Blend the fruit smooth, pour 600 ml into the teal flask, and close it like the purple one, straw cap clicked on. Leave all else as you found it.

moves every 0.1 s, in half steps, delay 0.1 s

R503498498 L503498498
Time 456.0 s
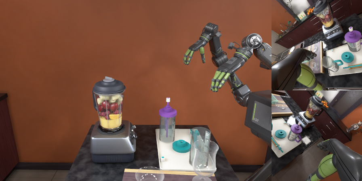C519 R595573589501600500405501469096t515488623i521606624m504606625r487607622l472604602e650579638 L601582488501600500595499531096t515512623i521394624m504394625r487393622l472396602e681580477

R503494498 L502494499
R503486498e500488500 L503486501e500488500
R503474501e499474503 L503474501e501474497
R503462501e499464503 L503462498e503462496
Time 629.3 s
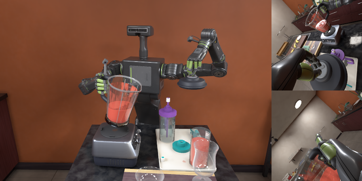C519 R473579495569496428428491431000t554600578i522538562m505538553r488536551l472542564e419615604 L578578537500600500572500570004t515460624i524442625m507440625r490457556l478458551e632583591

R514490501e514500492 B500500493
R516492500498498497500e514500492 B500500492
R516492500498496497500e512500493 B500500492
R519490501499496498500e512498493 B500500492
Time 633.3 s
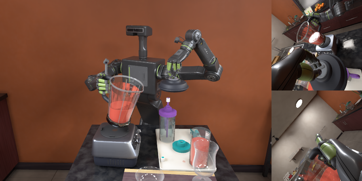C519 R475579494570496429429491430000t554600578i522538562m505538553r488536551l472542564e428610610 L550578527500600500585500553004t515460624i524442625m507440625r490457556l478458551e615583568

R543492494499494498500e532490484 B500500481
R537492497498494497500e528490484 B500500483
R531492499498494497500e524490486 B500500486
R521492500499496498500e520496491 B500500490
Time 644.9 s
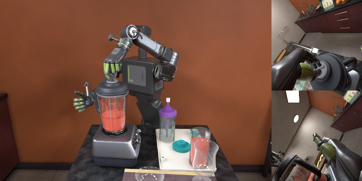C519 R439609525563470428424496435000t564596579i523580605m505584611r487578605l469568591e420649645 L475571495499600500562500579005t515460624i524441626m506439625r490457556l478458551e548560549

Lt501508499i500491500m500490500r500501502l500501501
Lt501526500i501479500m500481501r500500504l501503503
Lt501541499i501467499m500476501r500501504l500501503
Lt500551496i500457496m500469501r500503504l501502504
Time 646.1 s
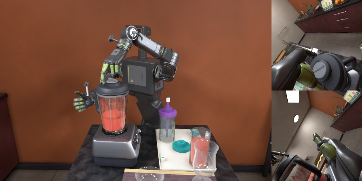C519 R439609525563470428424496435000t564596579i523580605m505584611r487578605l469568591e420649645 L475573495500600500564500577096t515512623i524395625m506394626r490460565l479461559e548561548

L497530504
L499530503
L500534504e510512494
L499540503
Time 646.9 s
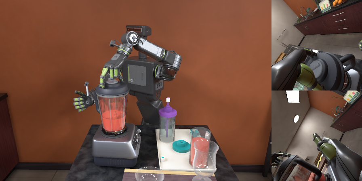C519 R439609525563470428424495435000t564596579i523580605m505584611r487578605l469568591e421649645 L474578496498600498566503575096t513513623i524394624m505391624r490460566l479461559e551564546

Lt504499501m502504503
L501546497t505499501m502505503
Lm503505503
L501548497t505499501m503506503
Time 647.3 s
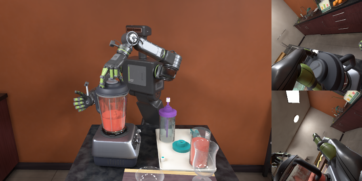C519 R439609525563470428424495435000t564596579i523580605m505584611r487578605l469568591e421649645 L474578496498600498566503575096t513513623i524394624m505391624r490460566l479461559e551564546

L501550497t506499501
L499552498m502507503
Lm502507503
Lt506498501m502508503
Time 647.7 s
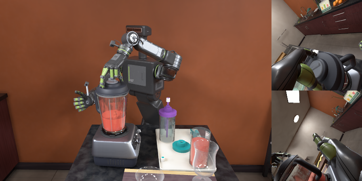C519 R439609525563470428424495435000t564596579i523580605m505584611r487578605l469568591e421649645 L474578496498600497566503575096t514513623i524394624m506391624r490460566l479461559e552564546

hold
Lt507499501m503509504
hold
Lm503510503
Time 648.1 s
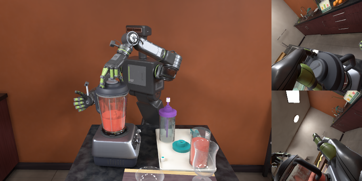C519 R439609525563470428424495435000t564596579i523580605m505584611r487578605l469568591e421649645 L474578496498600497566503575096t514512623i524394624m506391625r490460566l479461559e551564546

L497544499t508499501m503511503
L497520502
L497492504t507500500m503513503
L496466505m502513502
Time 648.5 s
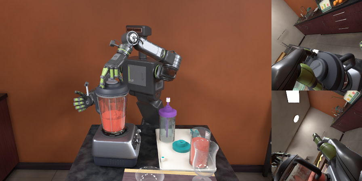C519 R439609525563470428424496435000t564596579i523580605m505584611r487578605l469568591e421649645 L474578495499600498566502575096t516511623i524394624m506391626r490460566l479461559e551564547

L498442508t499501500
L502428512t496501500m499496499
L504434511t495501500m498491498
L503464505t496500500
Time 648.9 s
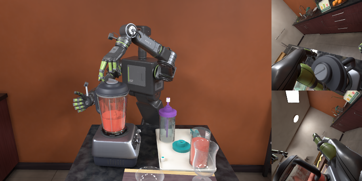C519 R438609524563470428424496435000t564596579i523580605m505584611r487578605l469568591e420649645 L474568495500600500566500575096t519512623i524394624m508402627r490460566l479461559e544558550

hold
L500500500t499500500
Lm500499500
Rt501499501i500500501
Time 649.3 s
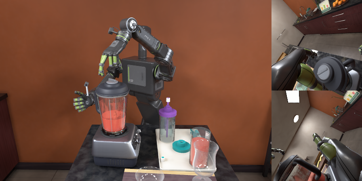C519 R438609524563470428424496435000t564596579i523580605m505584611r487578605l469568591e420649645 L474564495501600500566499575096t515512623i524394624m507394626r490460566l479461559e541556552

Rt510487509i500504508m500501502r500498500
Rt510457528i500512517m500504505r501489496l501495498
Rt488427541i501524516m501515512r502472483l504483492
Rt448412533m501516511r503467467l508474478
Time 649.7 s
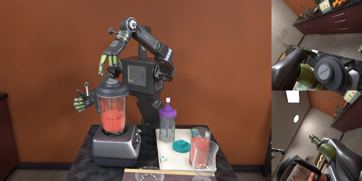C519 R439609525563470428424496435000t573580591i523587615m505586614r487575604l469567591e420649645 L474563495501600500566500575096t515512623i524394624m507394626r490460566l479461559e541556552

Rt444434516m501515507r503477470l506479475
Rt466467502l507490479
Rt490486497r500499494
Rt493494498r500499496l502499496
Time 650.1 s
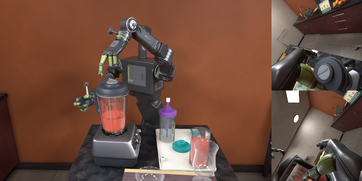C519 R439609524563470428424496435096t522493625i524606624m506605625r490542571l477540564e420649645 L474563495501600500566500575096t515512623i524394624m507394626r490460566l479461559e541556552

Rl501499498
hold
R499496507t499509501i500487501m500491500r500499499e504504500 L500496509t500492501i500511501m500508499
R496492518504502503500t500512501i500483501m500488500l501500500e490500510 L498490517500496500500t500488501i500515501m500512499
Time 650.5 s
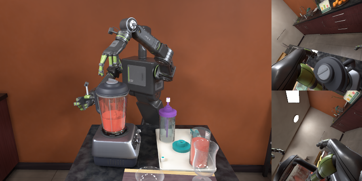C519 R439609524563470428424496435096t515487623i524606624m506606625r490541567l478539560e420649645 L474563495501600500566500575096t515512623i524394624m507394626r490460566l479461559e541556552

R492488534507502505500t500514501i500485501m500488500e467488527 L497482531499492498500t500486501i500513501m500511500
R483480560511502508500t500512500i500486500m500488500e438468548 L493472554498486497500t500488500i500511500m500513500
R479472581516504512500t500513500i500487500m501488500 L491460574497480495500t500488500i500505500m500512500e501468522
R474468597519504514500t500512500i500488500m501488500 L489450591497476495500t500494500i500503500m500506500e493458533
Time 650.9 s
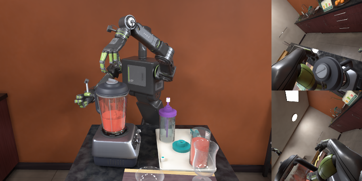C519 R437607531563476426423496436070t515503624i524586625m506591625r490540566l479539560e414647652 L473560501502600500561499579072t515497624i524411626m507408625r490460566l479461559e542553554

R471466608523504517500t500511500i500495500m500488500 L488446601497472495500t500496500i500504500m500505500
R470466611525504516500t500510500i500495500m500489500 L489454600496472493500t500495500r500500499
R472464610525504516500t500503500m500498500r500500499 L490470593496474493500t499500500i500501500m500501500
R474464609526504518500t500499500i500499500m500499500 L491500578499476494500t500493500i500503500m500504500
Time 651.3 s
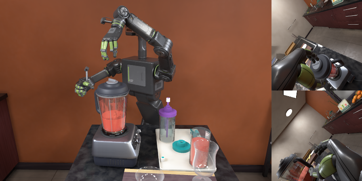C519 R430601553561496421421498439042t515518624i524575625m506575625r490540566l479539560e395629672 L470550521506600497545500590057t515489624i524417626m506417625r490460566l479461559e540544561

R475464603526504518500t500504499i500498500m500497499 L494530563500480496500t500501500i500501500m500501500e499490510
R479468590522504515500t501518496i499492498m499489497r500501498l500501498 L498564549501484497500r500500501e520496498
R485472575518502513500t500501500i499500500m500499500r500500501l500501500 L501590538501488497500i500499500m500498500e523510485
R492480551512502509500t500497501i500502501m500502501r500500501l500500501 L501606534501490497500m500499500e516524475
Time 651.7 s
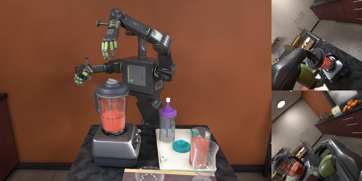C519 R424595576557518420418500442031t515524623i523570625m506570624r490540565l479539559e389607695 L468555536510599497530500595054t515487624i524418626m506419625r490460566l479461559e541541564

R494488531507502505500 L499612531499490498500e506528474
R498492513504500503500 L498610529499490498500e498528476
L498604529501492497500e492526477
L499588528502492499500e489522484
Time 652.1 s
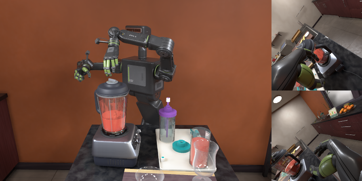C519 R422593584555526421418500443035t515522624i523572626m506572625r490540566l479539560e390602704 L468580543512599497523501597056t515489624i524418626m506418625r490460566l479461559e543546559

L501570522500494500500
R505498502 L503550517500496500500
L501528511
L502512503500498500500
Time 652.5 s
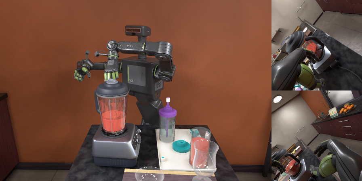C519 R422593583555526421418500443035t515522624i523572626m506572625r490540566l479539560e390602704 L467596548513599497518500598056t515489624i524418626m506418625r490460566l479461559e541550556

L503502501
hold
hold
hold
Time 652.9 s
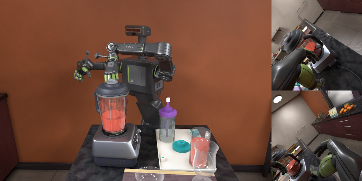C519 R422593583555526421418500443035t515522624i523572626m506572625r490540566l479539560e390602704 L467598548513599497517501598056t515489624i524418626m506418625r490460566l479461559e540551556

hold
R506498499 L505498497
L506498494
R506498499 L505498497
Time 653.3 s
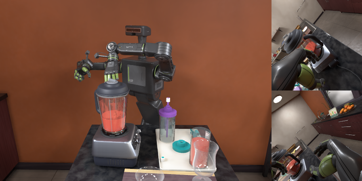C519 R422593583555526421418500443035t515522624i523572626m506572625r490540566l479539560e390602703 L467598548513599497517501598056t515489624i524418626m506418625r490460566l479461559e540551556

hold
hold
hold
B498502500
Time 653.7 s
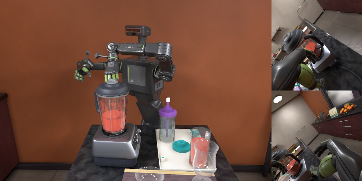C519 R423593583555526421418500443035t515522624i523572626m506572625r490540566l479539560e390602703 L467598548513599497517500598056t515489624i524418626m506418625r490460566l479461559e541551555

B495507499
B490513499
B484519498
B479524497
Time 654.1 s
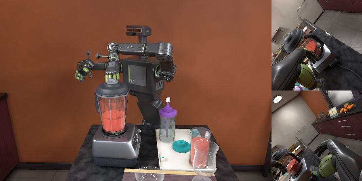C519 R425593583555525421418500443035t515522624i523572626m506572625r490540566l479539560e394602703 L469598548514599497518500598056t515489624i524418626m506418625r490460566l479461559e544551555

B475530496
B471534496
B468539496
B465543496
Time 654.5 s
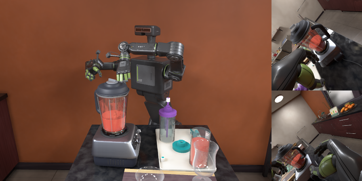C519 R442593586554526420417500444035t515522624i523572626m506572625r490540566l479539560e411602706 L486598550513599497519501598056t515489624i524418626m506418625r490460566l479461559e560551556

B462547495
B459549494
B457552494
B456553494
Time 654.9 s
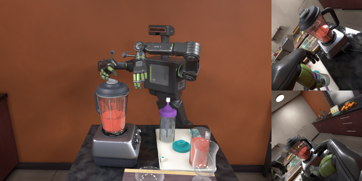C519 R466593588553526419416500445035t515522624i523572626m506572625r490540566l479539560e437602709 L510598551513599497520500598056t515489624i524418626m506418625r490460566l479461559e584551557

B455555494
B454555494
B455555494
B456554494
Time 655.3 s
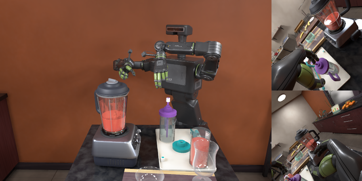C519 R496593591552526418415500447035t515522624i523572626m506572625r490540566l479539560e469602712 L539598553513599497522500598056t515489624i524418626m506418625r490460566l479461559e613551557

B457552494
B459549494
B462546495
B465542495
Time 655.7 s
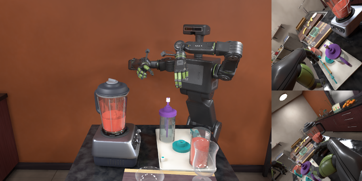C519 R525593592550526417414500448035t515522624i523572626m506572625r490540566l479539560e500602714 L567598554513599496524500597056t515489624i524418626m506418625r490460566l479461559e640551557

B468539496
B471535496
B476529497
B480524497
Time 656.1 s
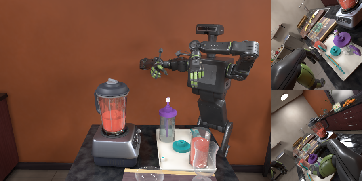C519 R546593593549526417414500449035t515522624i523572626m506572625r490540566l479539560e523602715 L588598555513599496525500597056t515489624i524418626m506418625r490460566l479461559e661551557

B485518498
B490512499
B495506499
B498504498
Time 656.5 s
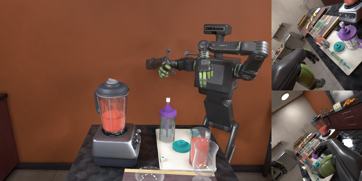C519 R557593594548526416413500450035t515522624i523572626m506572625r490540566l479539560e534602716 L599598555512599496526500597056t515489624i524418626m506418625r490460566l479461559e672551556

B501507494
B503514487
B504523479
B505531472
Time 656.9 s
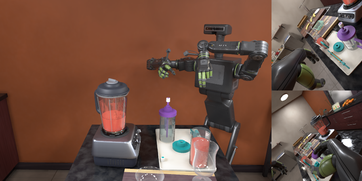C519 R556593594547525415412500452035t515522624i523572626m506572625r490540566l479539560e538602716 L597598555513599496528501596056t515489624i524418626m506418625r490460566l479461559e672551554

B507537466
B508543460
B509549455
B511554450
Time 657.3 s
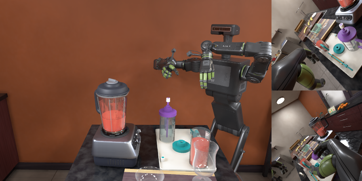C519 R562593591538526411408500461035t515522624i523572626m506572625r490540566l479539560e553602715 L598598547512599495537501593056t515489624i524418626m506418625r490460566l479461559e672551540

B512558446
B513561442
B514563440
B514566439
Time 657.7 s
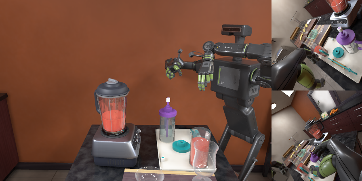C519 R566593587523526406403500476035t515522624i523572626m506572625r490540566l479539560e578602710 L594598538511599493552500586056t515489624i524418626m506418625r490460566l479461559e666551519

B514566439
B514566438
B514565439
B513563442
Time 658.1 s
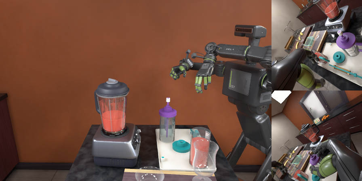C519 R570593581505526403400500495035t515522624i523572626m506572625r490540566l479539560e606602700 L589598528510599491567500574056t515489624i524418626m506418625r490460566l479461559e656551496

B513560444
B512556447
B510551452
B509547456
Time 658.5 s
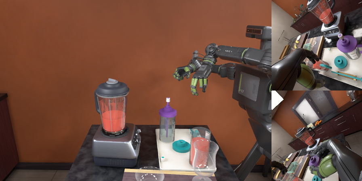C519 R573593575488526404401500512035t515522624i523572626m506572625r490540566l479539560e629602687 L583598519508599489579500562056t515489624i524418626m506418625r490460566l479461559e643551476

B508541462
B506534468
B505527475
B503520482
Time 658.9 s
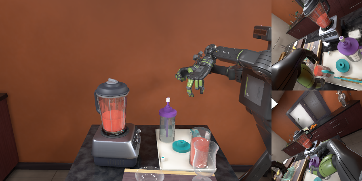C519 R575593570477526406403500524035t515522624i523572626m506572625r490540566l479539560e643602675 L577598514507599489585500552056t515489624i524418626m506418625r490460566l479461559e632551464

B502513488
hold
hold
hold
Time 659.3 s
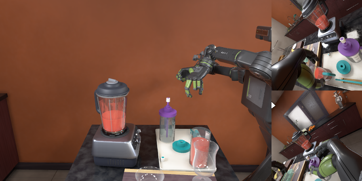C519 R575593569473526407404500528035t515522624i523572626m506572625r490540566l479539560e648602671 L576598512506599488588500548056t515489624i524418626m506418625r490460566l479461559e628551461

L499510503t500496500i500501500m500501500r500500499 B500501499
L495526496t501489499i500505499m500505499r500500498l500500499
L490546490t500495500i500502500m500502500r500500499l501500500
L485562490t500502500r500500501l500500501
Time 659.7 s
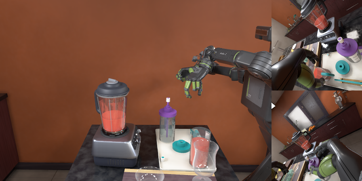C519 R575593570473525407404500528035t515522624i523572626m506572625r490540566l479539560e648602670 L575601514506599488588501548050t515484624i524420625m506420625r490460565l479461559e627552460

L481582495
L477596497500502500500e473542501
L477602497e472546504
L476604495t500501500e472550507
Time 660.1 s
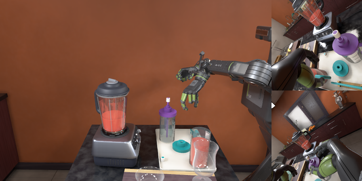C519 R575593570473526407404500528035t515522624i523572626m506572625r490540566l479539560e648602670 L570618512506599488588500548051t515486624i524420626m506420625r490460566l478461560e622560460

L476602493e473552508
L477600492e474554510
L480588493e478550510
L484572495500502500500e483542510
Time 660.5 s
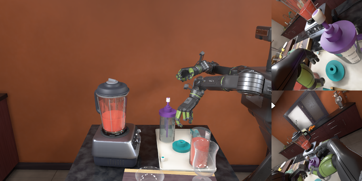C519 R575593570473526407404500528035t515522624i523572626m506572625r490540566l479539560e648602670 L565641511507599488588500547051t515486624i524420626m506420625r490460566l478461560e616571461

L489550497
L494530497
L498514497
hold
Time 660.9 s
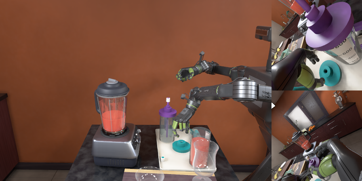C519 R575593570473526407404500528035t515522624i523572626m506572625r490540566l479539560e648602670 L562653511507599488588500547051t515486624i524420626m506420625r490460566l478461560e613578463

hold
L503506498
L505516497
L505528497500498500500
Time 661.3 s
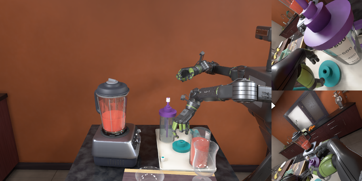C519 R575593570473526407404500528035t515522624i523572626m506572625r490540566l479539560e648602670 L561655511506599488588500547051t515486624i524420626m506420625r490460566l478461560e613579463

L503536498
L503534498
L503530498
L503524496e497508506
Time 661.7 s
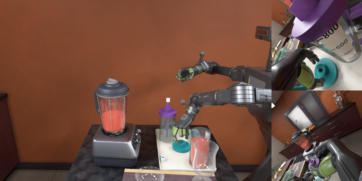C519 R575593570473526407404500528035t515522624i523572626m506572625r490540566l479539560e648602670 L562662511507599488588500547051t515486624i524420626m506420625r490460566l478461560e612584464

L503522496e497508506
L502514499
L503508498
L503502498
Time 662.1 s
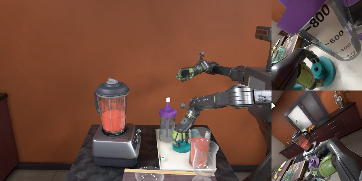C519 R575593570473526407404500528035t515522624i523572626m506572625r490540566l479539560e648602670 L562667510507599488588500547051t515486624i524420626m506420625r490460566l478461560e611586465

hold
hold
L503498496t500495500i500505500m500505500
L503496496
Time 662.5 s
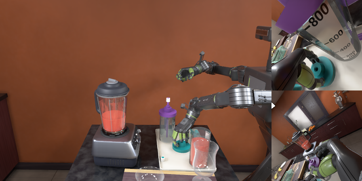C519 R575593570473526407404500528035t515522624i523572626m506572625r490540566l479539560e648602670 L562667510506599488588501547051t515486624i524420626m506420625r490460566l478461560e611586465

Lt500495500i500505500m500505500
L503496498t500496500i500505500m500505500
Lt500496500i500506500m500505500
Lt500496500i500506500m500502500
